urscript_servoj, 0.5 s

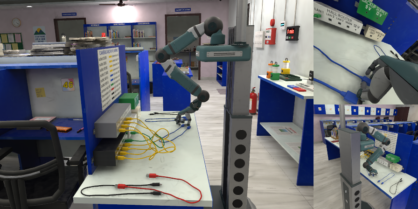R joints 10 112 119 -90 24, 238 -4 3, 12 23 -97, 87 -49 -1, 14, tips 17 27 106, 18 67 108, 6 43 75. Torso joints 929. Base. Camera 259 1573 546, 9 -97 -24, -100 -8 -3
servoj([0.1787, 1.9507, 2.0850, -1.5744, 0.4261])
rq_move(219)
set_thumb([0.017, 0.027, 0.106])
set_index([0.018, 0.067, 0.108])
set_middle([0.006, 0.043, 0.075])
set_torso([0.929])
set_base([0.000, 0.000, 0.0000])

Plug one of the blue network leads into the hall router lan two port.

servoj([0.1793, 1.9588, 2.0749, -1.5759, 0.4258])
rq_move(207)
set_thumb([0.017, 0.023, 0.107])
set_index([0.017, 0.070, 0.108])
set_middle([0.006, 0.044, 0.075])
set_torso([0.928])
set_base([0.000, 0.000, -0.0001])
